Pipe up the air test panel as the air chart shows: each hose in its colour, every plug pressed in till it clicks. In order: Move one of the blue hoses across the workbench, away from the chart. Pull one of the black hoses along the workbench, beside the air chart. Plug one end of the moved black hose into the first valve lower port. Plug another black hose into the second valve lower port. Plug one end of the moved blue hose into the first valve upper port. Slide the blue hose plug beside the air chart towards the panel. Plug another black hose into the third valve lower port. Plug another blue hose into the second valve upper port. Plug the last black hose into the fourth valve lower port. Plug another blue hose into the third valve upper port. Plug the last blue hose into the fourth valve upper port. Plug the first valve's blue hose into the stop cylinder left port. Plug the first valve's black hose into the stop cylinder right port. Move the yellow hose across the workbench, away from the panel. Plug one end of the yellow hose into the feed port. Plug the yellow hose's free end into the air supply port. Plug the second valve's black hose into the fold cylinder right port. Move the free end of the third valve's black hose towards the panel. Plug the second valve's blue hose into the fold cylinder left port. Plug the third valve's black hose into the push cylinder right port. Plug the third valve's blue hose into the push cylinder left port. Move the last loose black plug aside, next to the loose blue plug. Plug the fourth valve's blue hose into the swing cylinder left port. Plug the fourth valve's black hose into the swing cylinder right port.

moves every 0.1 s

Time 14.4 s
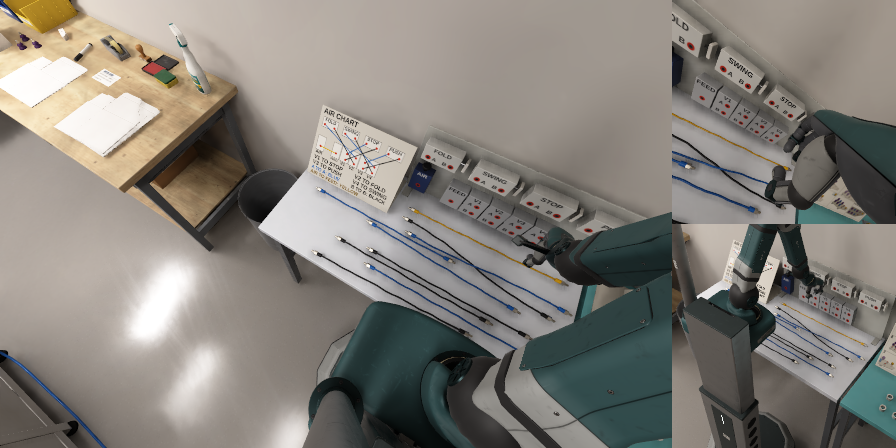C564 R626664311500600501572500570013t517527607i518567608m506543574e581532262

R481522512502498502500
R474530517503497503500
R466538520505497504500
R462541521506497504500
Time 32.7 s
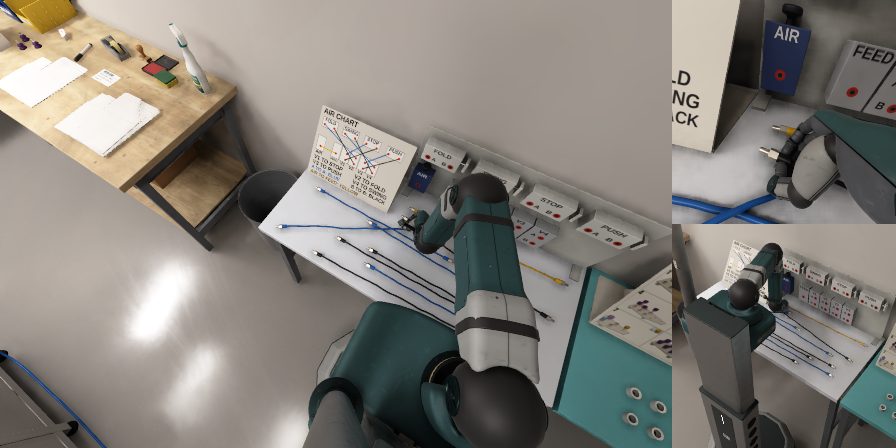C564 R575748376465588533569500572005t518532606i518560608m506543574e573617322

Rt501505498i501494497m500500499
Rt501511495i502489494m500500497
Rt502516493i503486492
Rm500500497
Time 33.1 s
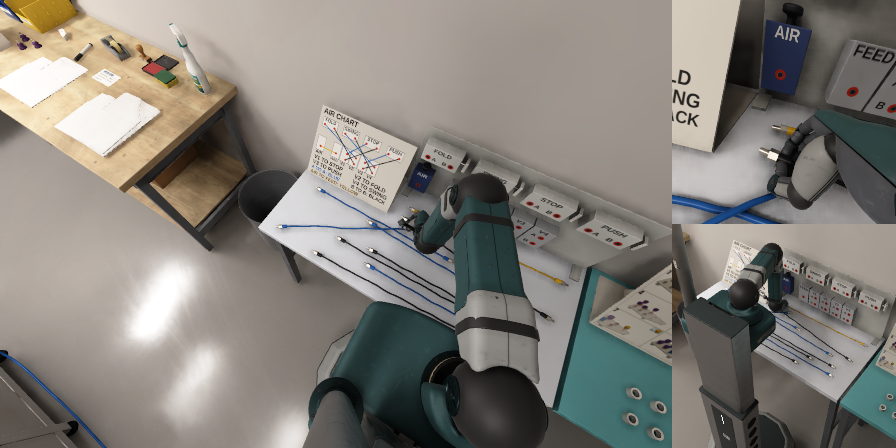C564 R575748376465588533569500572002t518533606i519557606m506543572e573617322

Rm500500497
R502502500t501516492m500500497
R502501500m500500497
Rm500500497
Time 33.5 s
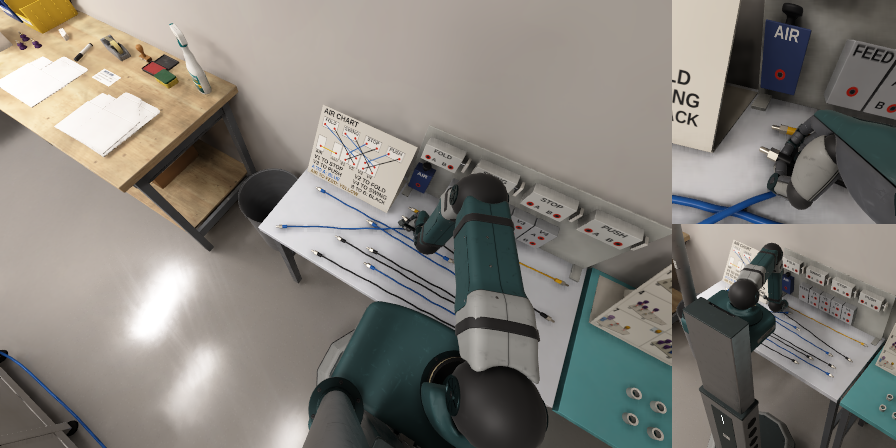C564 R575748376465588533569500572002t518533606i519557606m506543568e574617322

hold
Ri502488494m500500497
hold
hold
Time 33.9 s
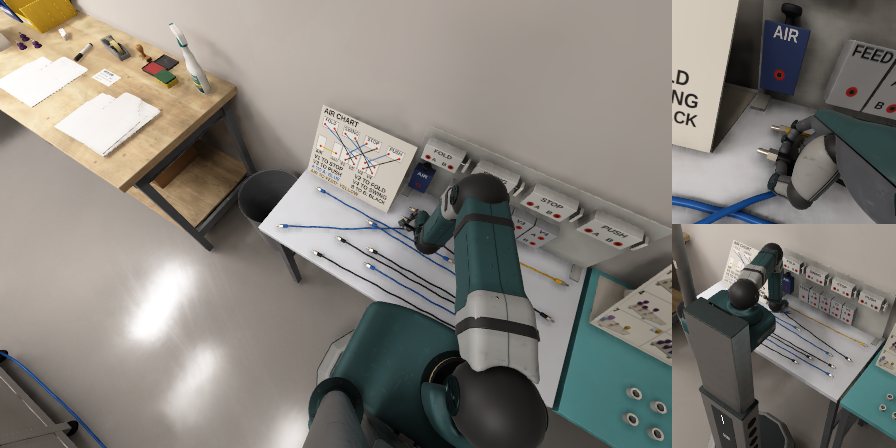C564 R576748376465588533569500572001t518534606i524557607m506544564e574617322

R500500500m500501498
R500498500
R498494501
R495488501500499500500
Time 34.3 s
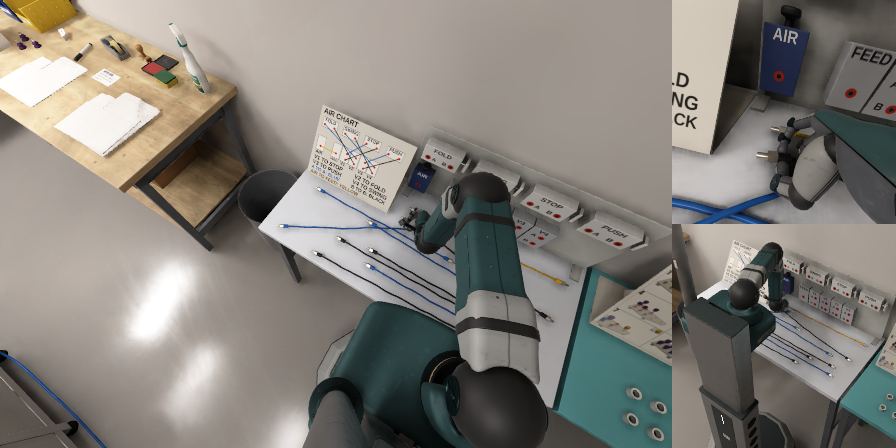C564 R575747376465587533569500572001t516535606i525556607m506545563e573616322

R488479501501498500500t504513493i496490495m500501500
R480472502501496500500t503509495i495493497
R469471503501495501500t503507497i495495498
R458474504502494502500
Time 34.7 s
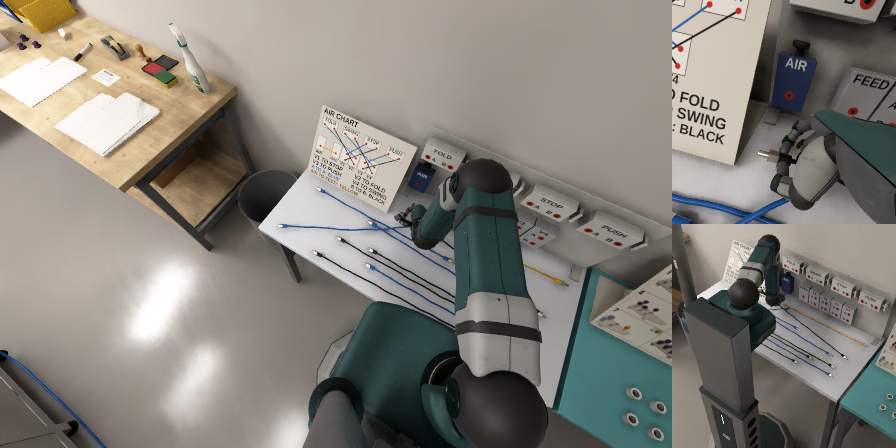C564 R567737377463587533566500576002t516534606i520558608m506545563e569606323

R449481506502492503500t503508496i500492496
R443489506502491503500t502510495i501491496
R440495506502491503500t502512494i501490495
R440499506502491504500t502513493i501488494
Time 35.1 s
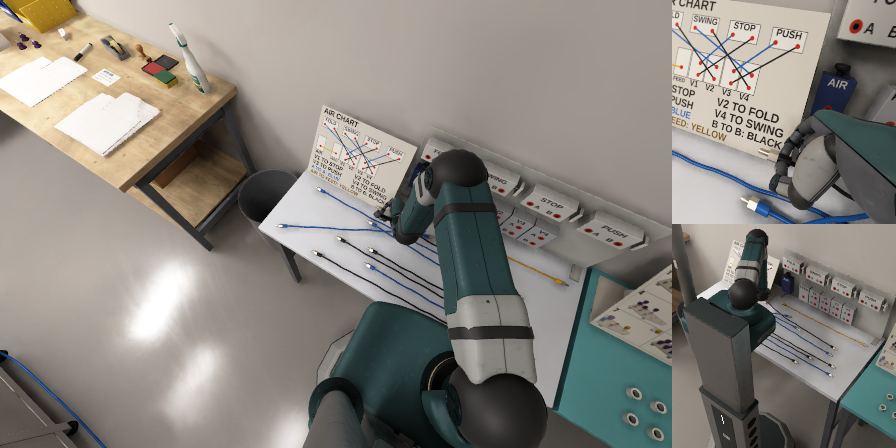C564 R545731379455584530556500583003t517534607i519557608m506545563e555602323

R440502506502491504500t502515492i502487493
R440505506502491503500t503516491i503486492
R442509506502491503500
R446515505501492503500
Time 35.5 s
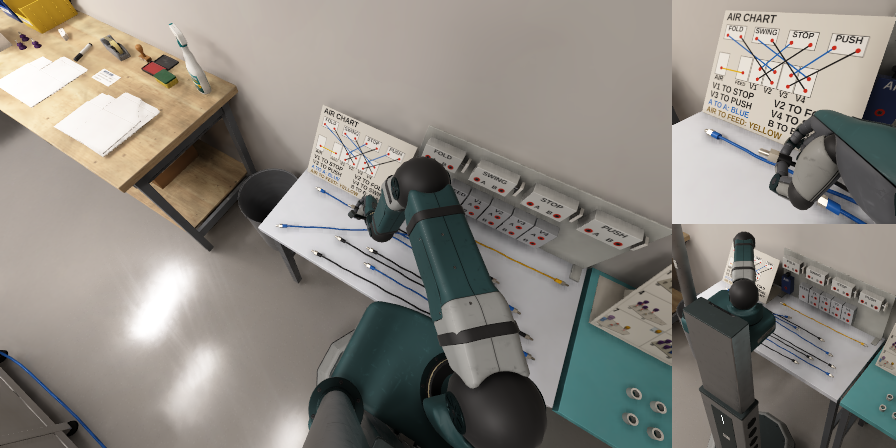C564 R520733382448581526545500590002t516534606i519557608m506545563e541607322

R456520504501493502500
R468523502501495501500
R482524501500497501500
R493523500
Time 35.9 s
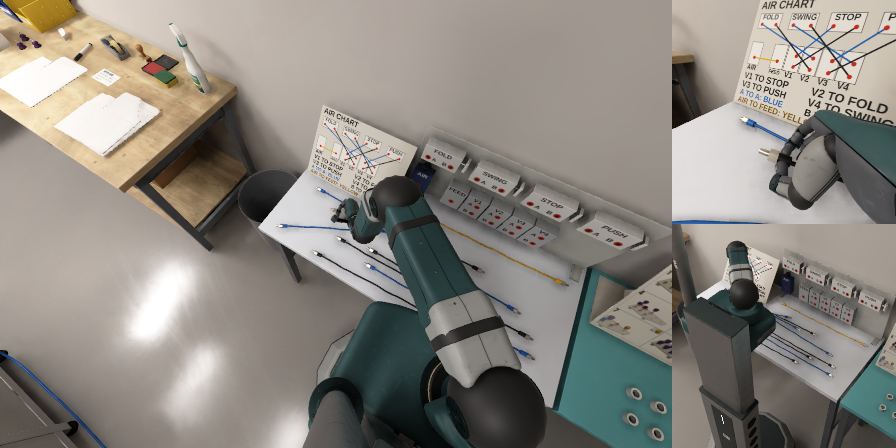C564 R506743383445580523538500593002t517534607i519557608m506545563e534618320

R498518500
R500512500t502514493i502488493
Rt502510495i502491495
Rt502508496i499494497
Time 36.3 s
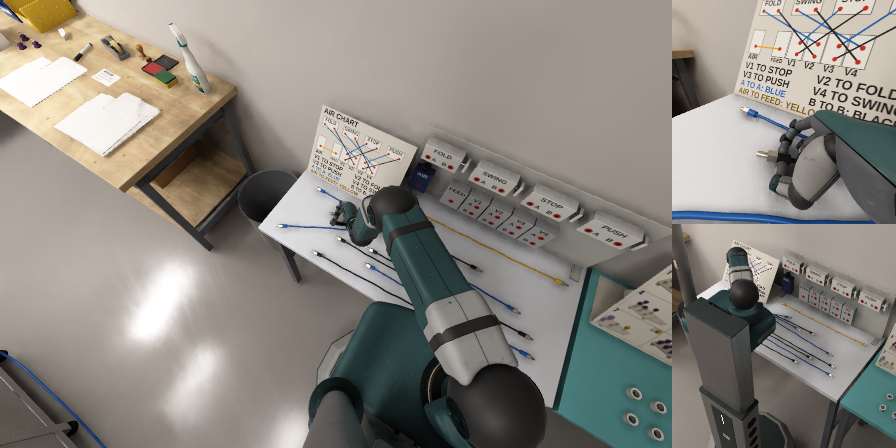C564 R505748383444580522538500593002t516534607i524556607m506545563e533624319

Rt502509496i496493497
R501501499t502511495i499491496
Rt502513493i501489494
Rt502514492i502488493
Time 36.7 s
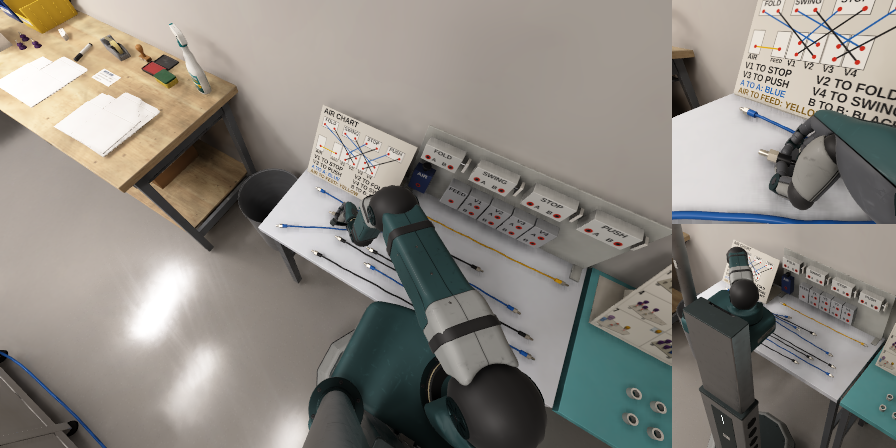C564 R505748383444580522538500593003t517534607i518557608m506545563e533623319

Ri503487493
Rt501509496i501492496
R500501500t500502500i500499500
Rt500498500i500502500
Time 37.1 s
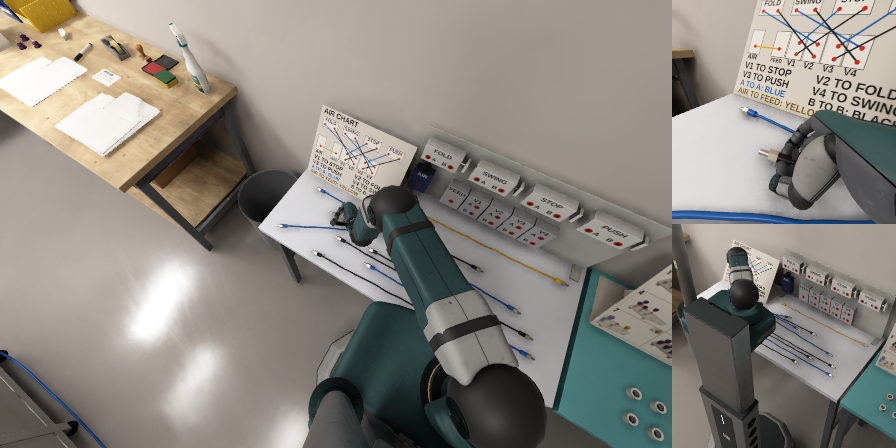C564 R505748383444580522538500593003t517534607i518558607m506545563e533623319

Rt500496501i499504500
Rt500492500i499508500m500499502
Rt499490501i498512500m500499505
Rt499490501i499508500m500500506
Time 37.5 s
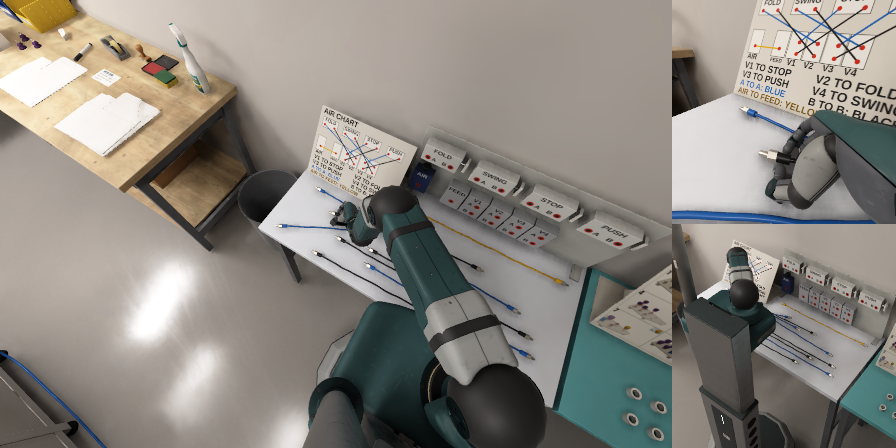C564 R505748383444580522538500593014t517527606i517566608m506544565e533624319

Rt499492500i499505500m500500507
R500499500t499494499i500501500m500500507
R500494500t500498500m500499508
R503486499t500502499i500498499m500499503
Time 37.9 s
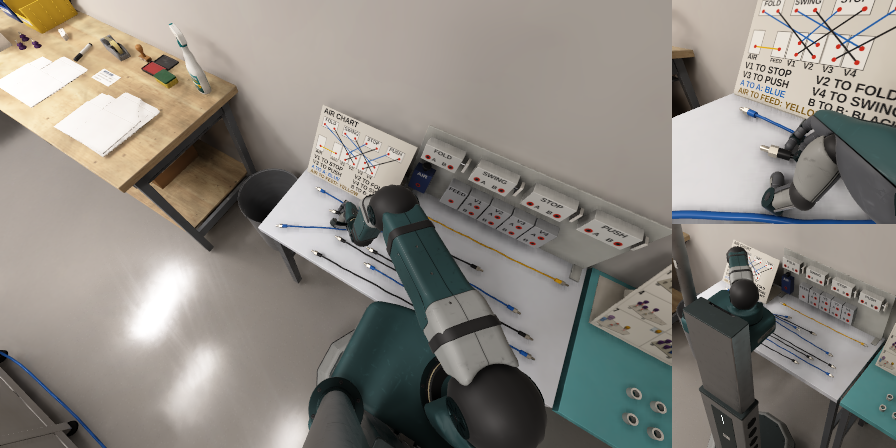C564 R505747383444580522538500593023t516519606i517571608m506544574e533622319

R509477496501500498500t501507499i501494498m500500498
R520473491501499495500t500504500i500499500m500500499
R534473485500499492500t500502500i500498500
R546477479500499489500t500500501i500500501
